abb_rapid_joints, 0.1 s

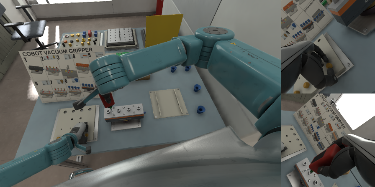R joints 77 15 -88 119 41 -94 88, 376 26 277, -2 1 -100, 98 21 -1, 35, tips 16 19 124, 22 70 125, 7 70 125. L joints 31 48 -84 108 -3 -53 80, 348 188 13, 0 0 -100, -98 17 0, 11, tips 18 -28 106, 18 -66 108, 6 -43 74. Torso joints 507. Base. Head -17 56. Camera 89 -21 672, 53 -17 -83, -30 -96 0
T_ROB_R: MoveAbsJ [77.0,14.8,-88.2,119.0,40.7,-94.1,88.4], vmax, fine, tool0;
T_ROB_R: g_MoveTo 35.4;
T_ROB_R: Set_thumb [16.1,19.4,124.4];
T_ROB_R: Set_index [22.4,69.8,125.1];
T_ROB_R: Set_middle [6.9,69.9,125.2];
T_ROB_L: MoveAbsJ [31.3,48.2,-84.4,107.9,-2.6,-53.4,79.6], vmax, fine, tool0;
T_ROB_L: g_MoveTo 11.1;
T_ROB_L: Set_thumb [17.8,-28.5,106.0];
T_ROB_L: Set_index [17.6,-66.0,108.1];
T_ROB_L: Set_middle [6.1,-43.2,74.0];
Set_torso [507.2];
Set_base [0.0,0.0,0.0];
Set_head [-17.2,56.0];

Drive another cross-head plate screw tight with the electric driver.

T_ROB_R: MoveAbsJ [77.0,14.8,-88.1,119.1,40.8,-94.1,88.4], vmax, fine, tool0;
T_ROB_R: g_MoveTo 20.2;
T_ROB_R: Set_thumb [20.5,61.4,107.4];
T_ROB_R: Set_index [20.4,49.4,118.7];
T_ROB_R: Set_middle [5.5,49.8,116.4];
T_ROB_L: g_MoveTo 11.5;
T_ROB_L: Set_thumb [18.0,-27.6,106.9];
T_ROB_L: Set_index [16.9,-65.5,108.4];
T_ROB_L: Set_middle [5.8,-43.4,73.3];
Set_head [-17.1,55.9];
